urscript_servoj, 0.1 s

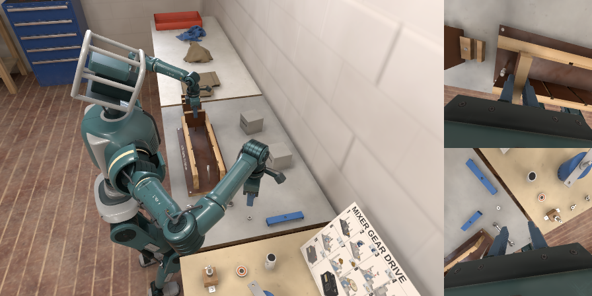R joints 141 76 -125 109 -75 101 65, 378 -395 293, 0 -1 -100, -57 -82 0, 42. L joints 109 65 -113 114 -86 81 37, 411 300 162, 1 0 -100, -18 -98 0, 17. Torso joints 420. Base. Camera 51 -904 1065, 29 68 -68, 92 -39 1
servoj([2.4660, 1.3299, -2.1789, 1.8993, -1.3083, 1.7627, 1.1321]) # right
rq_move(158) # right
servoj([1.8946, 1.1372, -1.9766, 1.9913, -1.5024, 1.4108, 0.6457]) # left
rq_move(214) # left
set_torso([0.420])
set_base([0.000, 0.000, 0.0000])

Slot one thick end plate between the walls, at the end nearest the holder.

servoj([1.8487, 1.1211, -2.0324, 1.9822, -1.5562, 1.3241, 0.6561]) # left
rq_move(255) # left
